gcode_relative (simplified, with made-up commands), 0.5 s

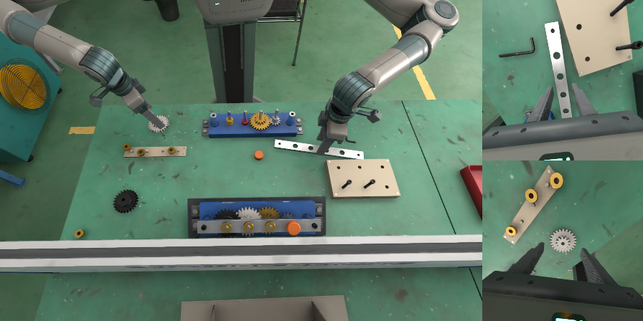R 368 -352 57, -9 19 -98, -90 -43 0, 92. L 587 204 43, 0 0 -100, 94 -35 0, 47. Base. Camera 933 -126 736, -44 7 -90, 18 98 -1

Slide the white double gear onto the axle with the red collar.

T1 G91 G1 X-0.1 Y1.1 Z-22.4 A-0.4 B0.1 C0.0 S92.4
